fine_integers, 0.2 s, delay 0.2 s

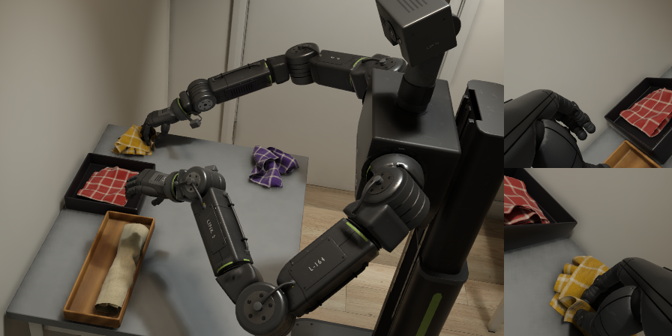R 658 -286 21, 19 9 -98, 95 22 21, 0, tips 14 38 102, 18 49 105, 3 48 105, -11 44 103, -23 46 92. L 577 70 149, 32 -22 -92, -90 22 -37, 36, tips 13 -15 105, 18 -63 105, 4 -64 105, -11 -64 102, -23 -65 92. Base. Camera 286 1093 1111, 5 -78 -63, -98 -15 11
65822,-28611,2150,18892,23758,2931,0,1415,3805,10158,1768,4922,10505,309,4828,10487,-1101,4424,10253,-2277,4577,9215,57700,6984,14891,-18012,23495,-5764,3553,1266,-1513,10451,1768,-6291,10528,379,-6359,10533,-1068,-6373,10225,-2306,-6536,9189,0,0,0

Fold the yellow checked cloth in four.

65362,-28495,4813,18887,23759,2938,0,1524,4900,9621,1702,3850,10097,392,4316,10272,-1094,4448,10239,-2277,4477,9215,57693,6998,14886,-18011,23493,-5768,3543,1281,-1507,10448,1774,-6305,10527,377,-6353,10537,-1070,-6409,10222,-2312,-6501,9191,-1,0,1
